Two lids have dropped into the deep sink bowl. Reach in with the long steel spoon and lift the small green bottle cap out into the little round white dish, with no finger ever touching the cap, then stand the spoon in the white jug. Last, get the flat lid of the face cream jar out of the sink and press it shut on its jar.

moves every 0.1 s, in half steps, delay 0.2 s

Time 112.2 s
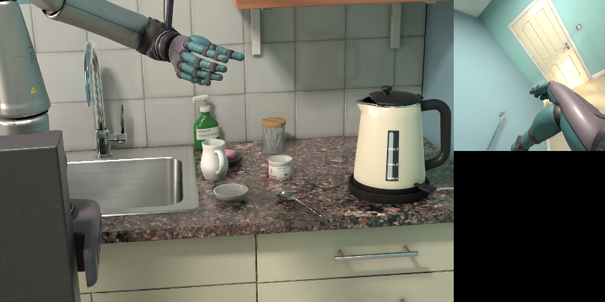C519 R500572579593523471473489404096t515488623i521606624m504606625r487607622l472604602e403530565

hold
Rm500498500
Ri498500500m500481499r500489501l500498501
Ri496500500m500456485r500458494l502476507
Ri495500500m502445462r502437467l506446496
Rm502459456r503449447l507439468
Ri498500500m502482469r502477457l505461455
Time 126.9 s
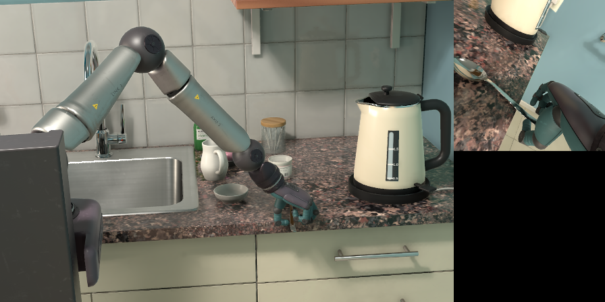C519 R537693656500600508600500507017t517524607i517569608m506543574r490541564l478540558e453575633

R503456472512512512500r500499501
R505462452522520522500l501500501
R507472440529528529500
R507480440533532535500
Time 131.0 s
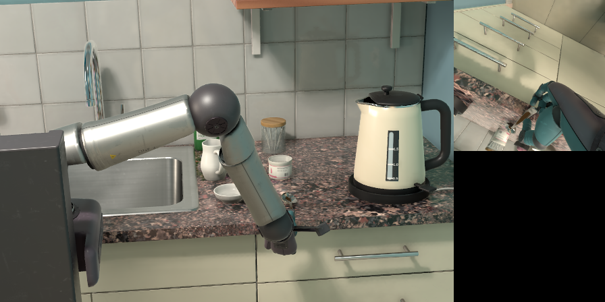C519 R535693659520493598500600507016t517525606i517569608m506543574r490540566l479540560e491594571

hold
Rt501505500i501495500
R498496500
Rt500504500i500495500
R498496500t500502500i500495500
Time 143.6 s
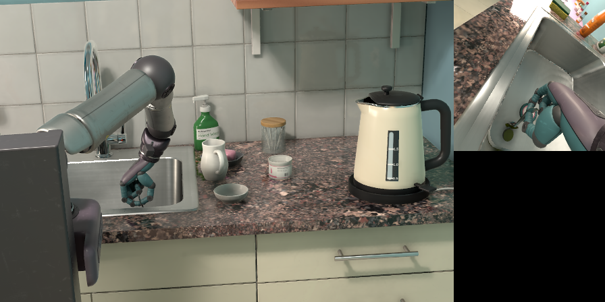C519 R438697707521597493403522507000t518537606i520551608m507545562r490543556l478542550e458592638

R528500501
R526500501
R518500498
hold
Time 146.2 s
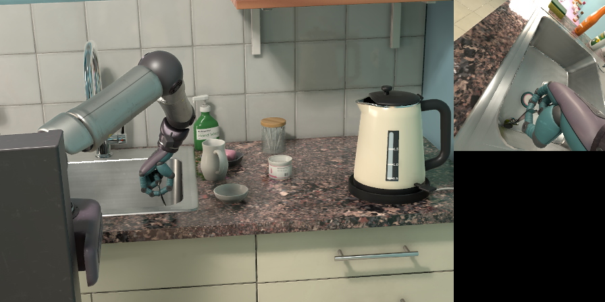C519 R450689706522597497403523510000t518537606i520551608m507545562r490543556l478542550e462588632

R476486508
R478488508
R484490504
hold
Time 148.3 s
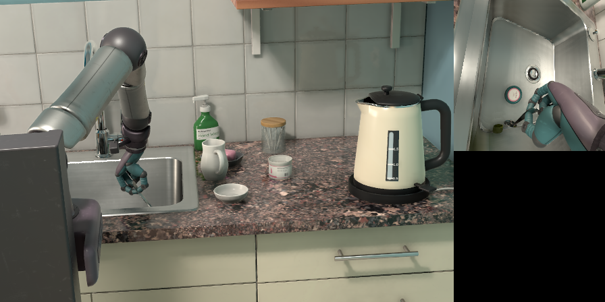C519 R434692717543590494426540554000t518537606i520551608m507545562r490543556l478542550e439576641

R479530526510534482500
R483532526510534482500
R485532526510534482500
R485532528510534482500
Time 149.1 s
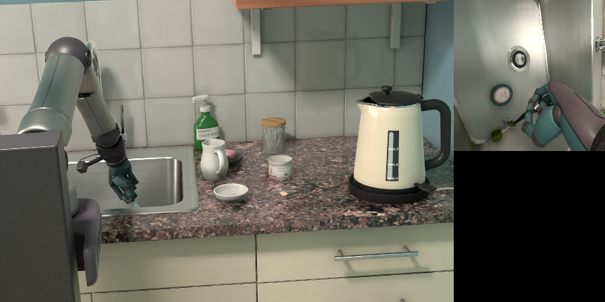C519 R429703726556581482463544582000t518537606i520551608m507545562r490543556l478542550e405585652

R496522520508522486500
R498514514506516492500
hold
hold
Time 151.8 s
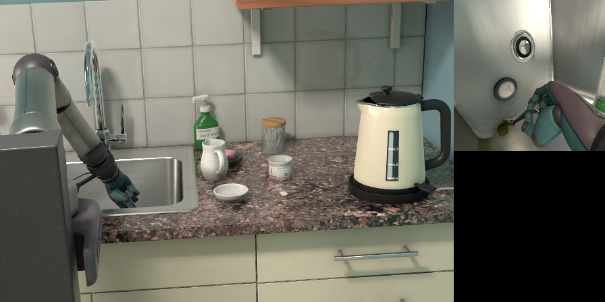C519 R431709720566572480476546586000t519537606i520550608m507545562r490543556l478542550e389591652

R505500464
R505500466
R505500468
R505500470
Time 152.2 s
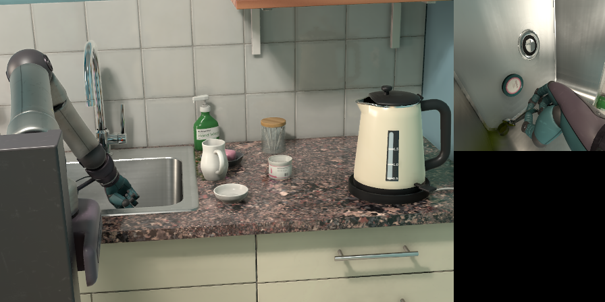C519 R431709714566572480476546585000t519537606i520550608m507545562r490543556l478542550e387588651

R505500470
R503500470
R503498472
R502498480
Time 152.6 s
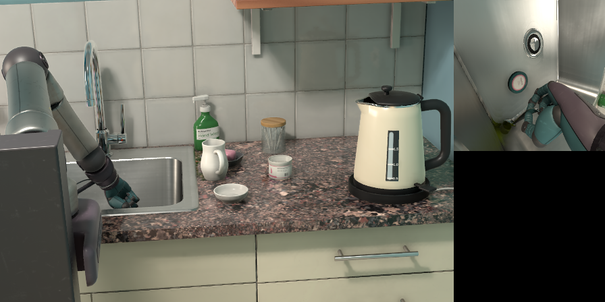C519 R432710709566572480476546585000t519537606i520550608m507545562r490543556l478542550e385586650

hold
hold
hold
R502492498498500500500
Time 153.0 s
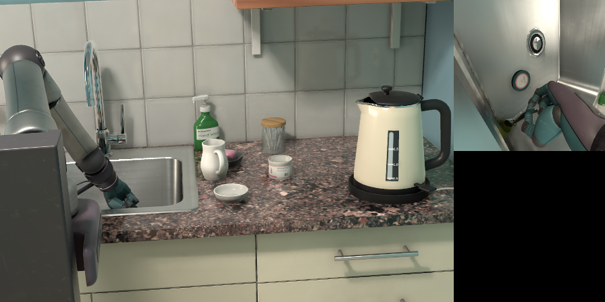C519 R432709707566572480476546585000t519537606i520550608m507545562r490543556l478542550e384586649

R502484496498498500500
R500480496494494498500
R498478494490488498500
R496478492486482498500
R496478490482478498500
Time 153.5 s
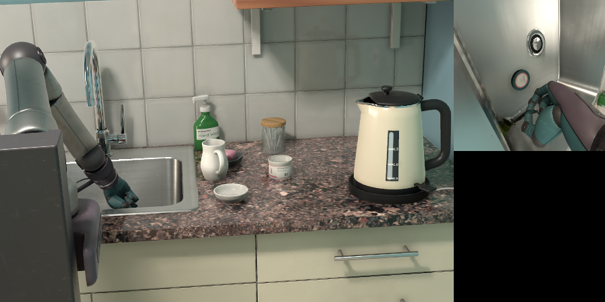C519 R432707707567571480473549583000t519537606i520550608m507545562r490543556l478542550e385583649

R496478490482478496500
R496478490480478496500
R496476490480478496500
R496476492478480496500
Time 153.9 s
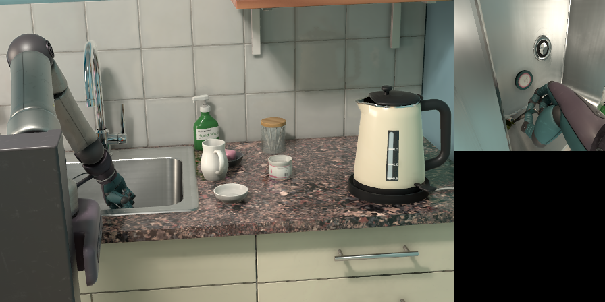C519 R431703705571568482464557574000t519537606i520550608m507545562r490543556l478542550e391578648

R494474496476482494500
R492472500474484489500
R490472502472484487500
R488472502470484485500
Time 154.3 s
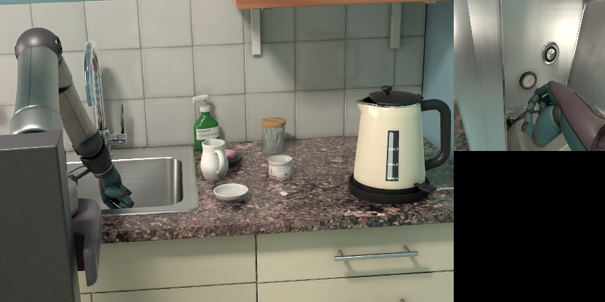C519 R430699705576562481459568561000t519537606i520550608m507545562r490543556l478542550e395576647

R488470500470484485500
R488468496472484485500
R488464492474482483500
R488460486476480484500
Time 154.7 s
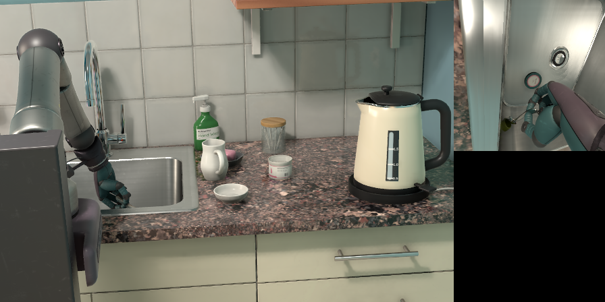C519 R428694705582552479460580544000t519537606i520550608m507545562r490543556l478542550e395577648

R488454480478478484500
R490452476480476484500
R491452474484474482500
R491454472486474482500
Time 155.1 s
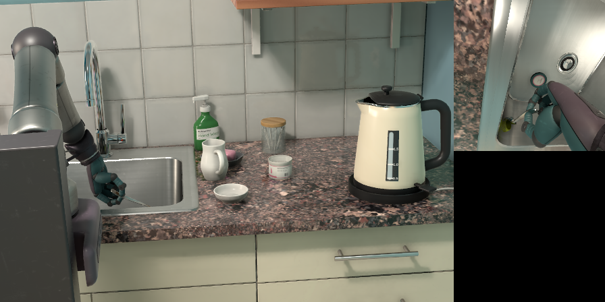C519 R426686702589542484464589528000t519537606i520550608m507545562r490543556l478542550e392574646

R491460470488474482500
R493464468490476482500
R495466466492476482500
R495466466494474482500
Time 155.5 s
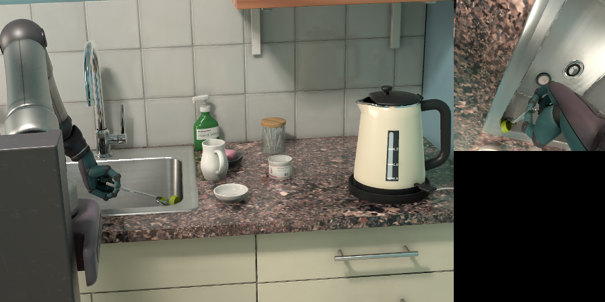C519 R425679698595531495470594516000t519537606i520550608m507545562r490543556l478542550e387569641

R497468466494474482500
R499468466494474482500
R501472470496478484500
R501478474496484488500
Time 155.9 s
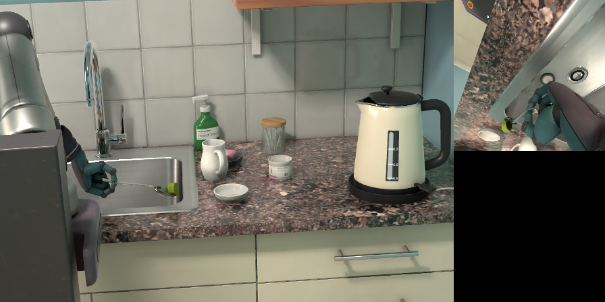C519 R424673693597521509478597509000t519537606i520550608m507545562r490543556l478542550e381565636

R500486484498490492500
R502492490
hold
hold
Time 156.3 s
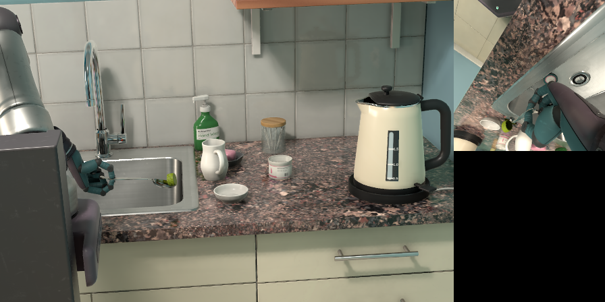C519 R424670691597516516483598506000t519537606i520550608m507545562r490543556l478542550e378562633

hold
R516502504498504496500
R530504511496508490500
R542506517494512486500
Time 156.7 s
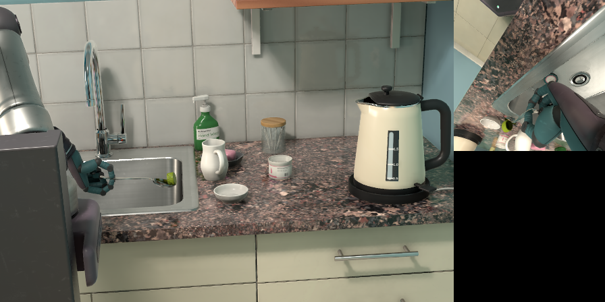C519 R424670691597515516483598506000t519537606i520550608m507545562r490543556l478542550e378562633

R548506519496514486500
R554506515496512488500
R560504511496510490500
R566502505e532516523
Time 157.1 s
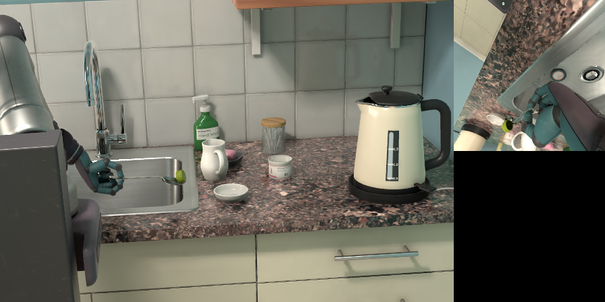C519 R432671693599508508491600504000t519537606i520550608m507545562r490543556l478542550e379569638

R572500501e536506517
R576498500e538498511
R576498498500500502500e536498509
R576498496500500504500
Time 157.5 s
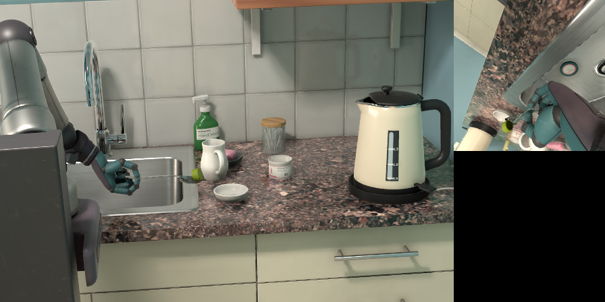C519 R443671694600506506494600503000t519537606i520550608m507545562r490543556l478542550e384570641

R574498496500500504500
R568498497500500506500
R558500497500500508500
R542502497498500512500
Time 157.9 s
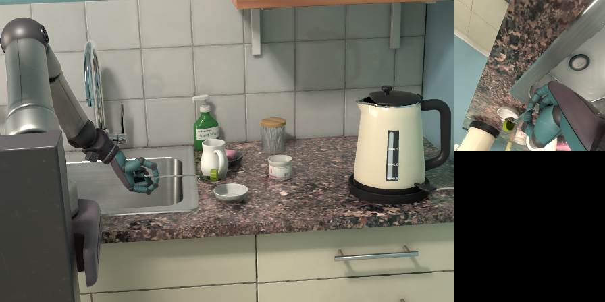C519 R455671694600508506492600503000t519537606i520550608m507545562r490543556l478542550e391569642

R528502499498500514500
R518502500498500516500
R514498500498500518500t501511494i501490493
R512492498496500520500
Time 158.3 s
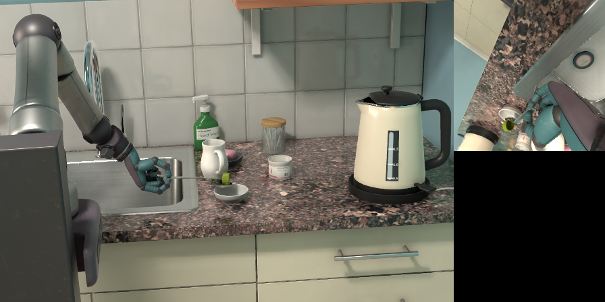C519 R461672694599516505484599501000t519537606i520550608m507545562r490543556l478542550e398567642

R510488498496500520500
R510484500496500520500
R510482500498500520500
R512480500498500520500
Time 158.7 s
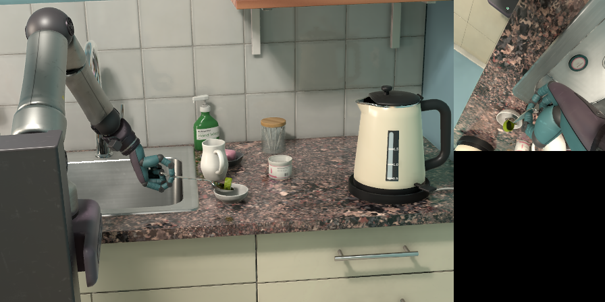C519 R463671694596527505473596499000t519537606i520551608m507545562r490543556l478542550e405564640

R512480500498500522500
R512474500496500524500
R514468500495500528500
R516462500495500530500
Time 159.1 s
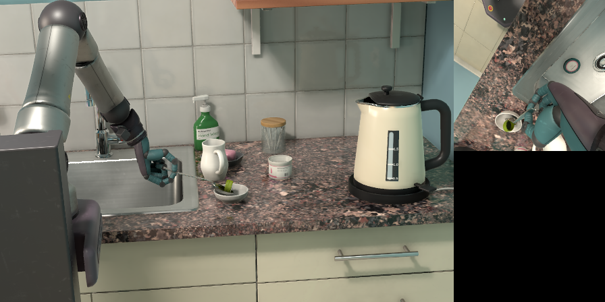C519 R464669695592539504461592497000t519537606i520551608m507545562r490543556l478542550e414560636

R518460500495500532500
R518460500495500532500
R520462502495500532500
R522464502495500532500
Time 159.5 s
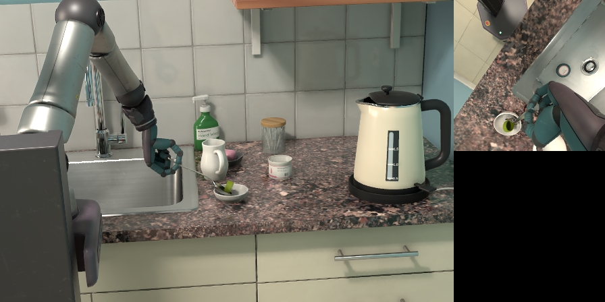C519 R467663695583555503445583494000t519537606i520551608m507545562r490543556l478542550e425556631

R526464503493500532500
R528464503493500532500
R528464503493500534500
R528464503495500534500
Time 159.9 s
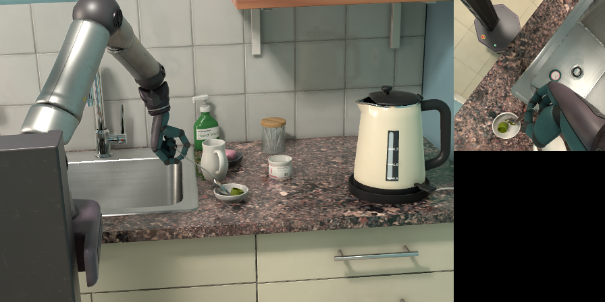C519 R470658696572570501430571492000t519537606i520551608m507545562r490543556l478542550e434557628

R530464503495500534500
R532466503495500534500
R532462503493500534500
R528444503493500532500
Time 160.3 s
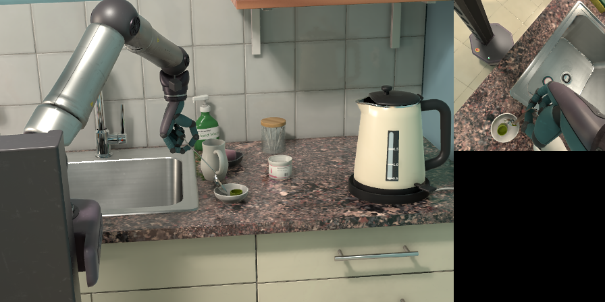C519 R475652697556583498418556490000t519537606i520551608m507545562r490543556l478542550e443560627

R524424500495500528500
R518420500498500522500
R514430498498500516500
R508456498
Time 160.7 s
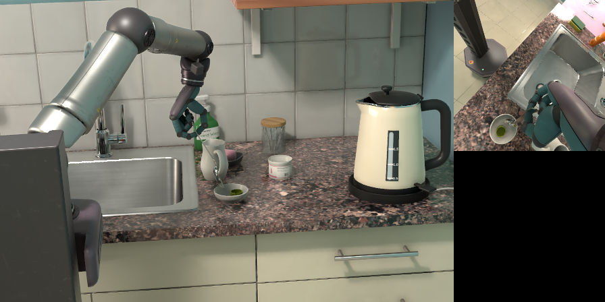C519 R479642697541591496409540488000t519537606i520551608m507545562r490543556l478542550e449565627

hold
hold
R498496496
hold
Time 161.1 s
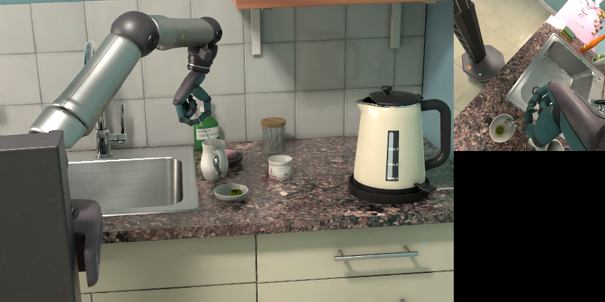C519 R480637697537593495408537488000t519537606i520551608m507545562r490543556l478542550e451566627

hold
hold
hold
R496498498
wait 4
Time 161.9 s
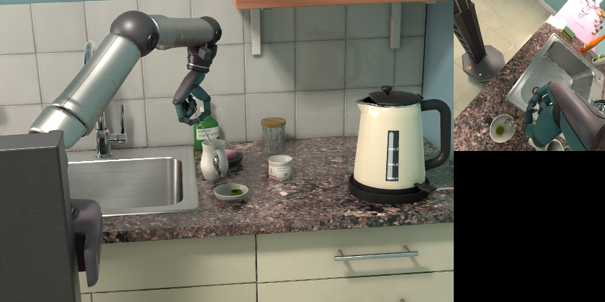C519 R479636697537593495408537488000t519537606i520551608m507545562r490543556l478542550e450566627

R498490502502508502500
R500478506504514504500
R500466512508524506500
R502458518512530508500
R502454520514534508500
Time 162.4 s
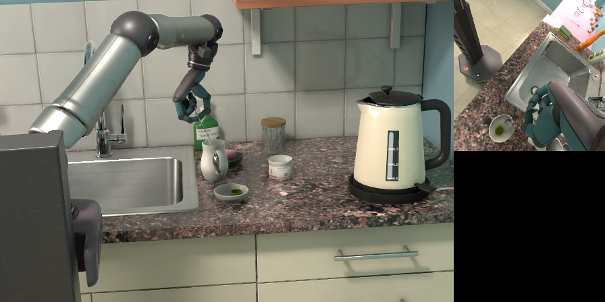C519 R479634699535593494406535495000t519537606i520551608m507545562r490543556l478542550e451566627

R502450520514534510500
R502450520514536510500
R502450518514536510500
R502452520514536508500
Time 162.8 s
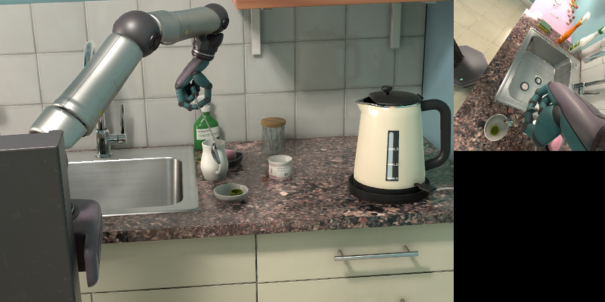C519 R480626702529596495406529516000t519537606i520551608m507545562r490543556l478542550e452566625

R500456522514536508500
R498462524514534510500
R497470528514536510500
R497478532514536510500
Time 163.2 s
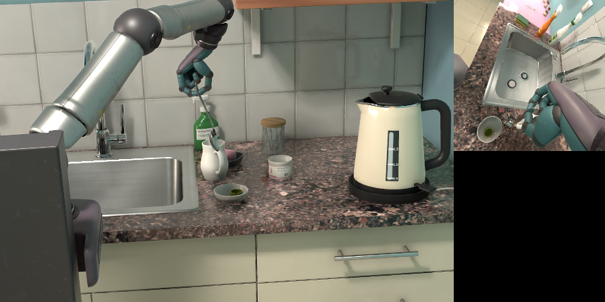C519 R480619707523597497410522538000t519537606i520551608m507545562r490543556l478542550e453564623

R495486536514536510500
R491492540514536508500
R489494542514536508500
R489496542514536508500
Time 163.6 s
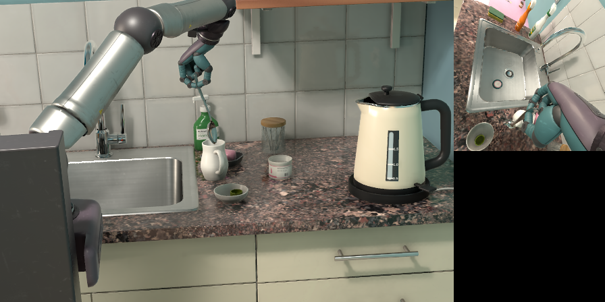C519 R479617713517599500419513557000t519537606i520551608m507545562r490543556l478542550e453564623

R489496542514534510500
R491496540514534510500
R489498540514536510500
R489498540514536508500
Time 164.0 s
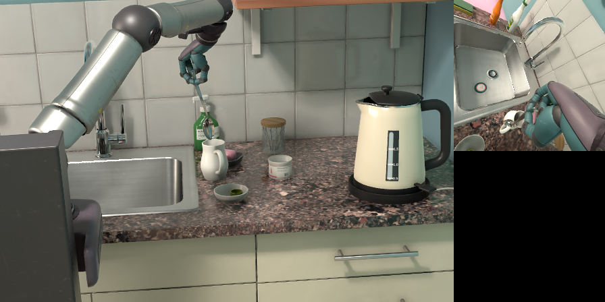C519 R477616721512599505432504573000t519537606i520551608m507545562r490543556l478542550e452563622

R489500540514536508500
R493506540512530506500
R501514538510524506500
R507524534
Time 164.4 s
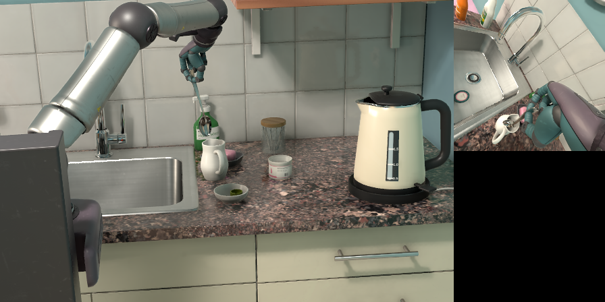C519 R476617728508599510449496586000t519537606i520551608m507545562r490543556l478542550e451561622

R511526528
R510520518
hold
hold
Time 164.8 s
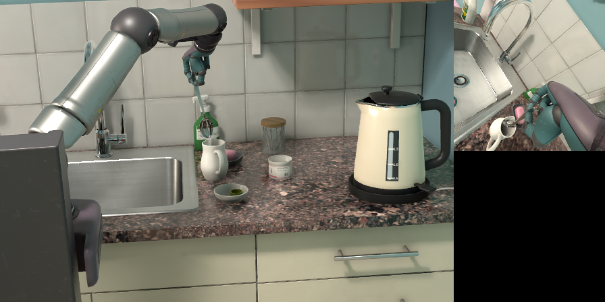C519 R478621734507599512454493589000t518537606i520551608m507545562r490543556l478542550e451565626

hold
hold
R502516502
R506534506
R508552510
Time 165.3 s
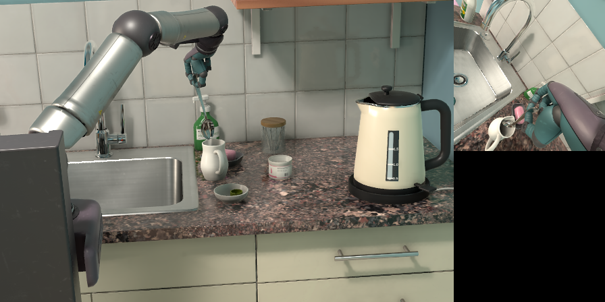C519 R478621734507599512454493589000t518537606i520551608m507545562r490543556l478542550e452566626

R510560512
R510564514
R508564514
R506560510502500498500
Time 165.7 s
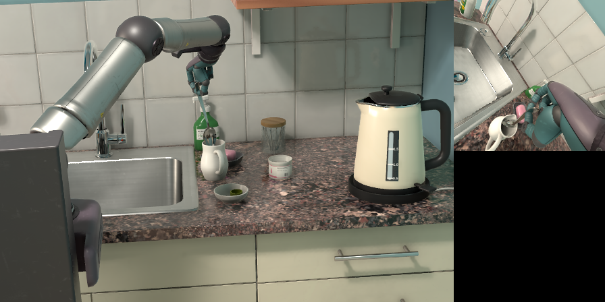C519 R480630737507599512454493589000t518537606i520551608m507545562r490543556l478542550e454571629

R502556504504500496500
R498552498506500496500
R496550494508500494500
R496546494508500494500
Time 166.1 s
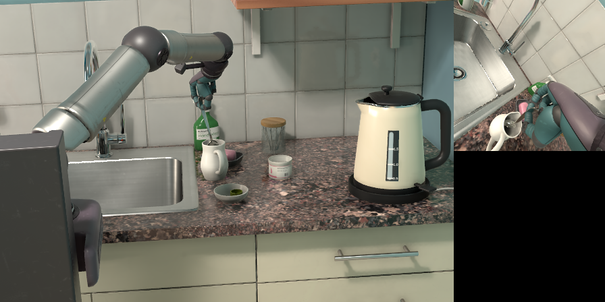C519 R481641739508599513454492588000t518537606i520551608m507545562r490543556l478542550e456575630

R496542494508500496500
R496528494
hold
hold
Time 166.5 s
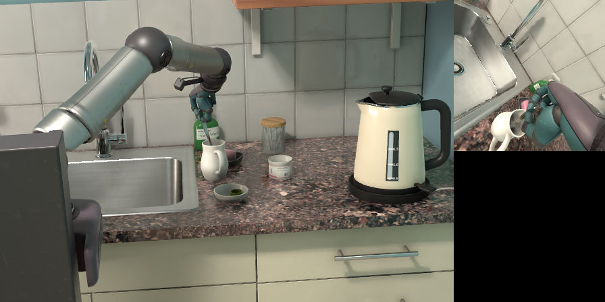C519 R481649738510598517454490588000t518537606i520551608m507545562r490543556l478542550e458575629

R498498498500500498500
hold
hold
Rt500506497i500495497
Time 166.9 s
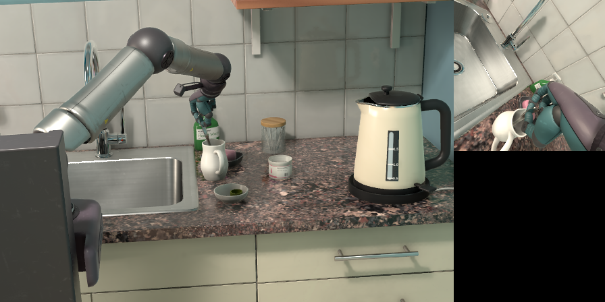C519 R481650738511598518454489588000t518537606i520551608m507545562r490543556l478542550e458575629

Rt501500500i500499500
Rt500498500i500502500
Rt500495500i500504500
Rt499489500i499514500m500499503r500499502l500499501
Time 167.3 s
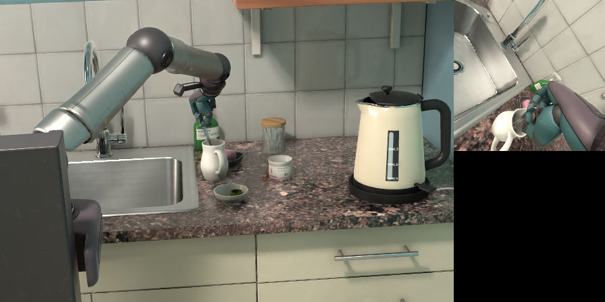C519 R481650738511598518454489588000t518537607i519551608m507545562r490543556l478542550e458575629

Rt498481501i498525499m500499506r500496504l501498505
Rt498480510i497530511m500500507r500499505l500499504
Rt498477517i497532517m500500506r500499503l501498504
Rt500475515i498522514m500500505r500501504l500499504
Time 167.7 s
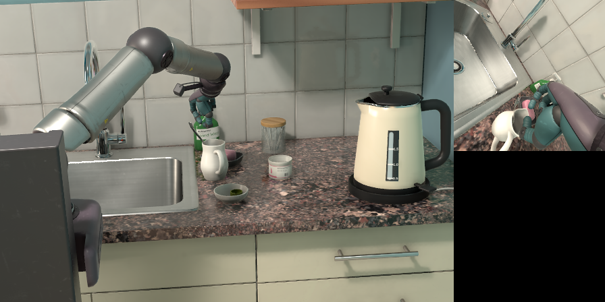C519 R481650738511598518454489588020t517522608i518570609m507544567r490541559l479540553e458575629

Rt501481507m500499504r500500504l501499504
Rt499490501i500505500l500500503
Ri500503500m500500502r500500502
Rl500500501
